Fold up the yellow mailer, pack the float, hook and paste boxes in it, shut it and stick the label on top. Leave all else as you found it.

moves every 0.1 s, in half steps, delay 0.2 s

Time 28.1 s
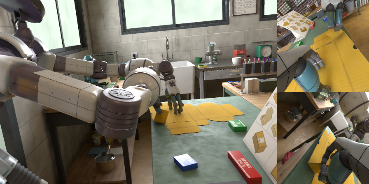C513 R522599544530596500498500600000t525547633i530565635m508555579e484549409 L541609586501600500473500596065t521484653i529399655m506399655e432551645

R541514501500500535500e511500529 L500554500
R541518501499500531500
R543524501498500523500 Lt500487499
R547530500498500512500 Li501506500m500499500
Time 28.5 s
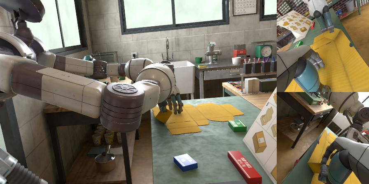C513 R526599544508600501498499600000t525547632i530565635m508555579e486548413 L541610586501600500473500596064t521484653i530401654m506399654e432550645

R547536500 Lt500488499i501505500
R545542501
R541544501
R535548500 Lt500488500i501504501
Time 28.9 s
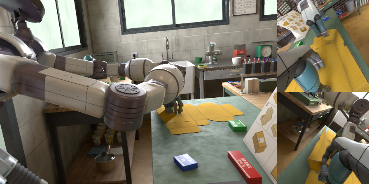C513 R534602544500600500498500600000t525547632i530565635m508555579e488550419 L541610586501600500473500596064t521484653i530401654m506399654e432550645

R524542500 Lt500489500
R514532500 Li501503501
hold
Li500502500
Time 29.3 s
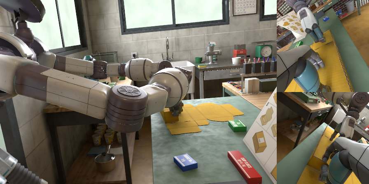C513 R538606544500600500498500600000t524547632i530565635m508555579e488552421 L541609586501600500473501596064t522484653i530402655m506398654e432551645

Lm500501500
L500532500498500500500t500492500i500499500m500498500
Rt504513494 L500502500498494502500t500493500i500498500
L500486498499484504500t500495500i501497500
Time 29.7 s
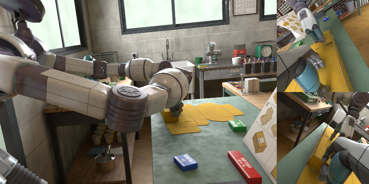C513 R539606544500600500498500600000t524547632i530565635m508555579e488552421 L541609586500600500472500596063t521483653i530401655m506398654e432550645

L499480494501474504500t501500500i500497500
L495480495503468504500t500507500i500497500
L497488494505466505500t500508500
L500490498505466507500t500507500e490478516
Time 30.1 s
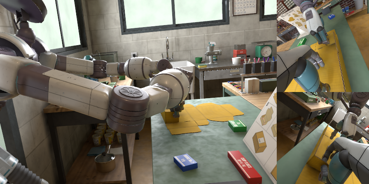C513 R539607544500600500498500600000t524547632i530565635m508555579e488552421 L540606585497600501456498590063t521480653i530398655m506397654e429548648

Re500498498 L500490498505466507500e492476513
L499488496503466506500e494480511
L497488494503466508500
L497490496505464507500
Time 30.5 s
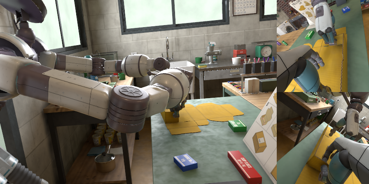C513 R539607545500600500498500600000t524547632i530565635m508555579e488552421 L539603585492600503437492578070t521487653i530397655m506397654e428545651

L499488496505464507500
L500490498505464507500
L498490498505464507500
L497490496505466507500
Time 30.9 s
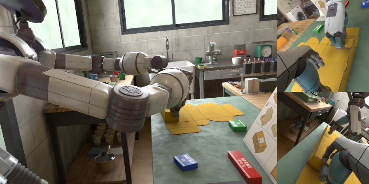C513 R539607545500600500498500600000t524547632i530565635m508555579e488552421 L539600584484599504418485555070t521487653i530397655m506397654e428541652

L499488496505466507500e508482499
L499488496505466507500e512480496
L499488496505466507500
L497490496505466507500
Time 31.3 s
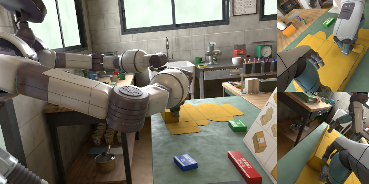C513 R539607545500600500498500600000t524547632i530565635m508555579e488552421 L538598584479598503409479535070t521487653i530397655m506397654e429538652

L498490498505466507500
L493490497505468507500
Rt505513494 L485496496505472507500
L465512498505482505500
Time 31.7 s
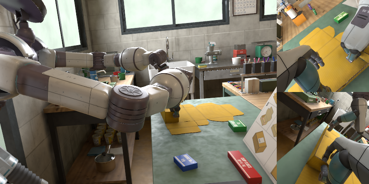C513 R539607545500600500498500600000t524547632i530565635m508555579e488552421 L537595583473596500404473507070t521487653i530397655m506397654e431535650

L445532499e469506523
L455552499500498500500e471514519
L484566503e487524504
L510558500
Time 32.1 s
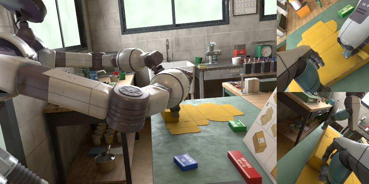C513 R539607545500600500498500600000t524547632i530565635m508555579e488552421 L528600582471596500404471498070t521487653i530397655m506397654e427537653

L520542501
L518518499
L508516501
Li500490501
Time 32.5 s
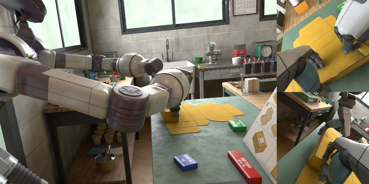C513 R539607544500600500498500600000t524547632i530565635m508555579e488552421 L530607582472596499404472498065t521487653i530405654m506400654e428540652

Li500488501m500496501
Li500486501m500495502
L502518502501500504500i500484501m499494502
L504524501i500483500
L504530501t500499500i500482500m499493501
L502532502i501480500m500492501
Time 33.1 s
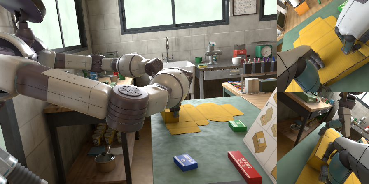C513 R539607544500600500498500600000t524547632i530565635m508555579e488552421 L530607582472596499404472498066t521488653i530404654m506400654e428540652

L502532502t501498500i501478500
L502534502i501477500m500490502
L502536502i501475499
Rt506513494i501488492 Lt500498500i501474499m500489502
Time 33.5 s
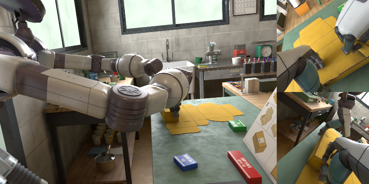C513 R539607544500600500498500600000t524547632i530565635m508555579e488552421 L530607582474596499404474498066t521488653i529405654m506400654e428540652

Li501472499
Lt500497500i501471498m500488502
Ri502489494 Li501471498
Li501470498m500487502
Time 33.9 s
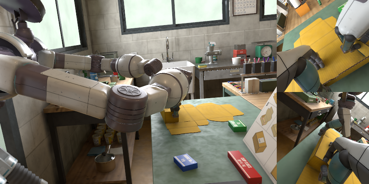C513 R538607544500600500498500600000t525547633i528565635m508555579e488552421 L530607582474597499403474498066t521488653i530403654m506399654e427541652

Li501470498
Li501470497
R509508503 Lt500499500i502470497
Lt500500501m500488501
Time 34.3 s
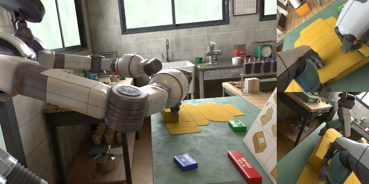C513 R538607544500600500498500600000t525547633i528565635m508555579e488552421 L530607582475597499403475498067t521486653i530399654m506397654e427541652

R506510501500500500500 Lt500501500i502473497
R504512501 Li501479497m499493501
Lt500501500i501480498m499494501
R504514501t502507497i501494497 Lt500501500i501481498m499495501
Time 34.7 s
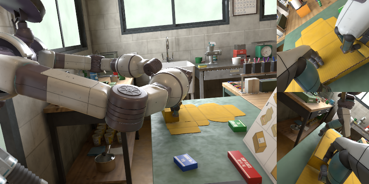C513 R539606544501600501498499600000t526547633i528565635m508555579e488552421 L531607582476597499403476498074t521486654i530391654m506393655e427541652

R504518501t499500500i500499500 Li501482498m499496501
R502520500t500499500i500501500 Li501483499m500497501
Li501484499
Rt501499500i500501500 Li501485499m500498501
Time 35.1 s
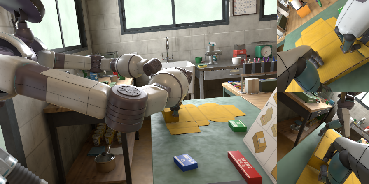C513 R538606544501600501498499600000t525547633i528565635m508555579e488552421 L531607582476597499403476498075t521487653i530391654m506393655e427541652

Ri500501500 Lt500494500i500498500m500501500
Rt500495501i499506500m500500501 Lt501485499i499508500m500505499
Rt499489502i498513500m500499506 Lt501477497i499514499m500507498
Rt499488502i498513500m500500507 Lt501483498i500511500m500505499
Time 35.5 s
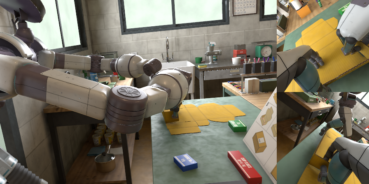C513 R538608544501600500498500600000t526545633i528568635m508555579e488552421 L531607582477597498403477498072t522486653i530393655m506394655e427541652

Rt499489501i499511500m500500507 Lt501487499i500510500m500505500
Rt500490500i499510500m500500507 Lt501491500i500507501m500501501
Rt499490501i499510500m500499506 L494540503t500495500i500505501
Rt499494500m500500504 Lt500497500i500504501m500498500
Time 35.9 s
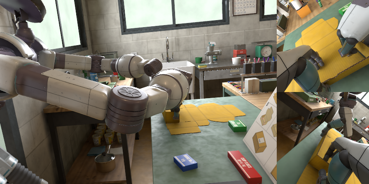C513 R538608544501600500498500600018t525531635i526583635m508555587e488552421 L532607582477597498403477498062t522481653i530397654m506402654e427541652

Rt500498498m500500503 Lt500498500i500502500m500498500
R505506503t500501498 Lt500498500m500498500
Rm500500502 Lt500499500i500501501
Li500500501m500499500
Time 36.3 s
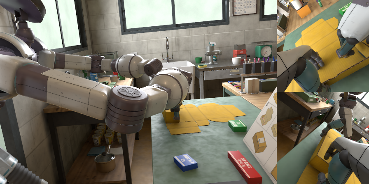C513 R538608544501600500498500600029t524524634i525591635m508554592e488552421 L532607582477597498403477498064t521483653i530397654m506400654e427541652

R504504501 L490540504t500499500
Lm500499500
Rm500500499
R506482499 Lt500499500i500499501
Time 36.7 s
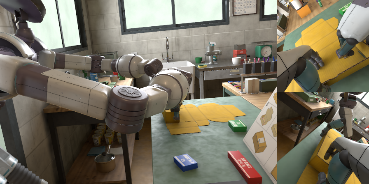C513 R538608544501600500498500600028t524525633i525592635m508554594e488552421 L532607582477597498403477498066t521484653i530398654m506399654e427541652

R511446492
R530436483502500502500
R557464474506500501500e503482495
R580496471509500503500e503496506
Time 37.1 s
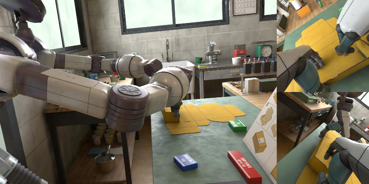C513 R539602543501600500498500600028t524525633i525592635m508554593e488550420 L532607582477597498403477498066t521485653i530398654m506399654e427541652

R596512468512500502500 L492542503
R598522468512500502500 L492542503
R596524466510500500500 L492542503
R577534475508500499500
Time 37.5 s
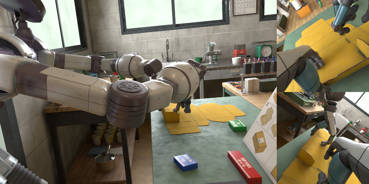C513 R556598536499600508498492600028t524525633i525592635m508554593e489550422 L532607582477597498403477498067t521485653i530397654m506398654e427541652

R550550486506500499500
R526562496e497520517
R512568500e493520509
R504556501
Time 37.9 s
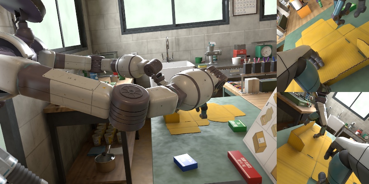C513 R569604532499599514497486599028t524525633i525592635m508554593e489554427 L532607582477597498403477498067t521485653i530398654m506398654e427541652

R503532504
R505508503
hold
hold
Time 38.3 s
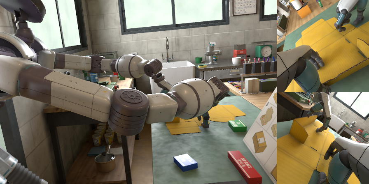C513 R570614531499599514497486599028t524525633i525592635m508554593e488557429 L532607582477597498403477498067t521485653i530398654m506398654e427541652

hold
hold
R502506502
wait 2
R504504501
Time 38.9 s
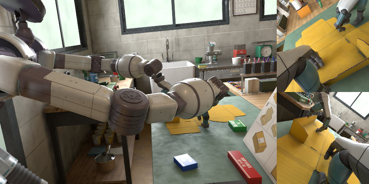C513 R569614531500599514497486599028t524525633i525592635m508554593e488557429 L532607582477597498403477498067t521485653i530398654m506398654e427541652

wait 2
R505508503
R503512504
R503514504
R505514503
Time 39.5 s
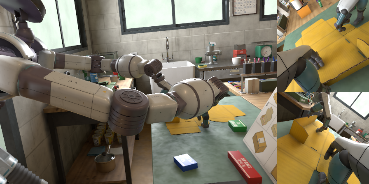C513 R569614531500599514497486599028t524525633i525592635m508554593e488557429 L532607582477597498403477498067t521485653i530398654m506398654e427541652

R505514503
R504504501
R504504501
hold
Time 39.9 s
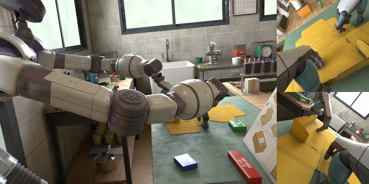C513 R569615531500599514497486599028t524525633i525592635m508554593e488558429 L532607582477597498403477498067t521485653i530398654m506398654e427541652

hold
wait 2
R505506503
R503506508
R502506512
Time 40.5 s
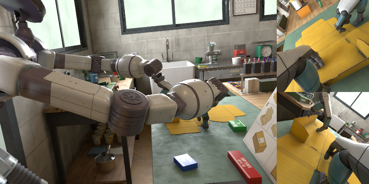C513 R569614531500599514497486599028t524525633i525592635m508554593e488558429 L532607582477597498403477498067t521485653i530398654m506398654e427541652

R502506514
R504506501
hold
hold
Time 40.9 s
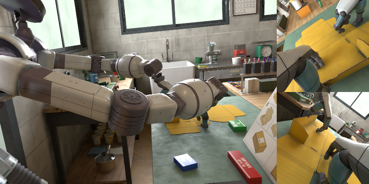C513 R569614533500599514497486599029t524524634i525592635m508554593e488558430 L532607582477597498403477498067t521485653i530398654m506398654e427541652

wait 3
R505506503t501500500
R505506505
R507504507
R505498507
R505490507
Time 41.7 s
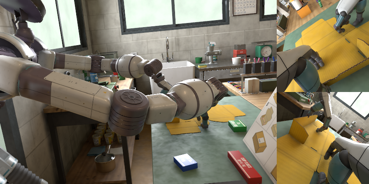C513 R569614533500599514497486599028t525524633i525592635m508554593e488558430 L532607582477597498403477498067t521485653i530398654m506398654e427541652

R504480510t499502499
R504476512
R505474515
R503474520
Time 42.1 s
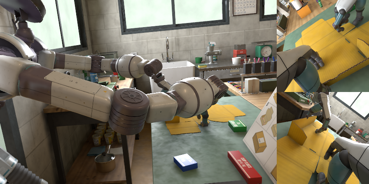C513 R569612533500599514498486599029t525523634i525592635m508554593e489557430 L532607582477597498403477498067t521485653i530398654m506398654e427541652

R504474524
R504478526
R503482530t499503499
R503486532t498502499
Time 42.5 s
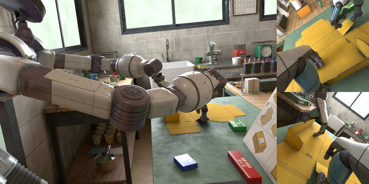C513 R569605535500599514497486599029t525524634i525592635m508554593e490554431 L532607582477597498403477498067t521485653i530398654m506398654e427541652

R504490534e509486519
R504494536
R504496536
R504500536
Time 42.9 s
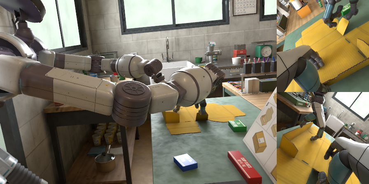C513 R569600541500599514497486599027t524526632i525592635m508554593e491551434 L532607582477597498403477498067t521485653i530398654m506398654e427541652

R504504536
R504506538t500499502
R506510536
R506512536t501498502
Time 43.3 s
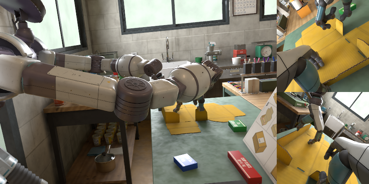C513 R568598547500599514497486599026t523527632i525592635m508554593e493550439 L532607582477597498403477498067t521485653i530397654m506398654e427541652

R504518536
R504522536t501497502
R504530534
R504536534t501496502
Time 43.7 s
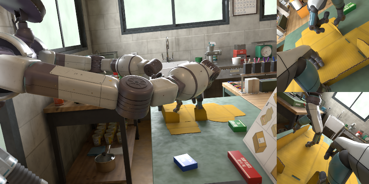C513 R568598555500599514497486599026t523527632i525592635m508554593e493550447 L532607582477597498403477498067t521485653i530398654m506398654e427541652

R504540534e499508531
R505540530
R504544524
R503546518
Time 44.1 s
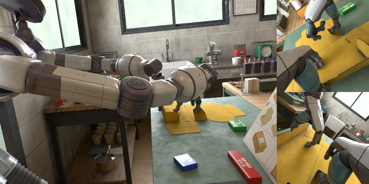C513 R568604561499599514497486599029t524523634i525592635m508554593e493552452 L532607582477597498403477498067t521485653i530398654m506398654e427541652

R506532509
R504510499t500499501i499502501
R506470473
R506436450t500499501
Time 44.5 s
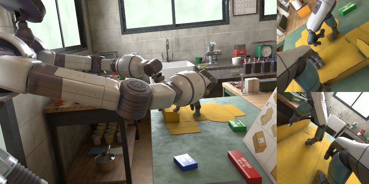C513 R568611565499599514497486599030t524523634i525592635m508554593e492555456 L532607582477597498403477498067t521485653i530398654m506399654e427541652

R505416442e509460432
R502418449
R504436465501504508500
R507466481500510514500t500501499
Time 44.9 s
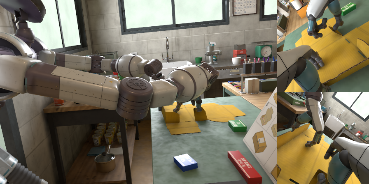C513 R568599556500599514497486599031t524522635i524593636m508554593e493550446 L532607582477597498403477498067t521485653i530398654m506399654e427541652

R511488494501514518500
R512502500503516520500
R511508502503518520500
R512508500503520520500
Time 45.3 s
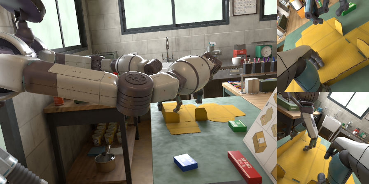C513 R568589551494599515505485599031t524523635i524593636m508554593e494546441 L532607582477597498403477498067t521485653i530398654m506398654e427541652

R512506500504520522500
R512508500504520522500
R511506502504522522500
R512508500502522524500e500498498
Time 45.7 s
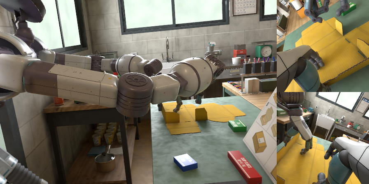C513 R569589550480596520523484596031t524523635i524593636m508554593e494548442 L532607582477597498403477498067t521485653i530398654m506398654e427541652

R512508500502522524500
R512506500504522524500
R510508500504522524500
R512508500504524524500
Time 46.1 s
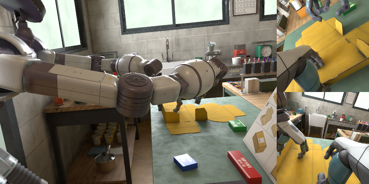C513 R570589551468591527541488590031t524523635i524593636m508554593e493548441 L532607582477597498403477498067t521485653i530398654m506399654e427541652

R512508500504524526500
R512510498504524526500
R510510500504524526500
R510510500504524526500
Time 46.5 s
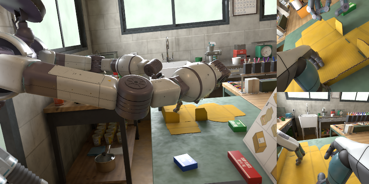C513 R571589550457583536558494582031t524523635i524593636m508554593e493550440 L532607582477597498403477498067t521485653i530398654m506398654e427541652

R510508500505526528500e497504484
R510508498505526528500
R510508498504526526500
R510510498504524526500
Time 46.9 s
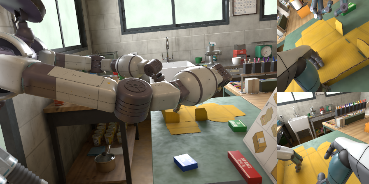C513 R572590551450572547572505569031t524523635i524593636m508554593e492551437 L532607582477597498403477498067t521485653i530398654m506399654e427541652

R508510499505524528500
R508510499505526528500
R508510499504526526500
R508510499504524526500
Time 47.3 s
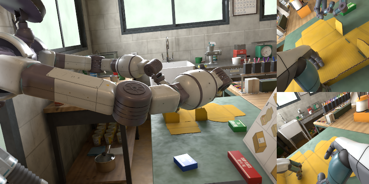C513 R573590550447560559581518555031t524523635i524593636m508554593e491553434 L532607582477597498403477498067t521485653i530398654m506399654e427541652

R508510501504524526500
R508510501503524528500e495496481
R508508499504524526500e496494478
R508508499504524526500
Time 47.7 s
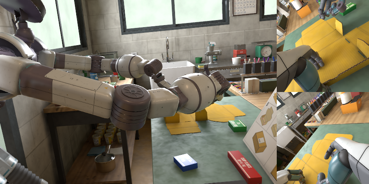C513 R574590550448548571586532541031t524523635i524593636m508554593e490554430 L532607582477597498403477498067t521485653i530398654m506399654e427541652

R506510499504522526500
R506508501504522524500
R506510499502522524500
R504510501502522524500
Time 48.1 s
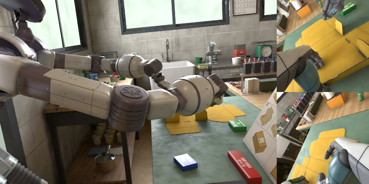C513 R574590550453538580584545529031t524523635i524593636m508554593e489554427 L532607582477597498403477498067t521485653i530398654m506398654e427541652

R506508501504522522500
R506508501504520522500
R506508499504520522500
R506508501504518522500
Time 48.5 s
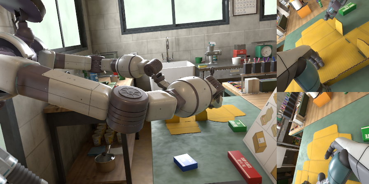C513 R575590550462527589579560515031t524523635i524593636m508554593e488553423 L532607582477597498403477498067t521485653i530398654m506398654e427541652

R506510501503518520500
R504512501501516518500
R500520502501514516500e500492490
R498528500502512512500e498498490
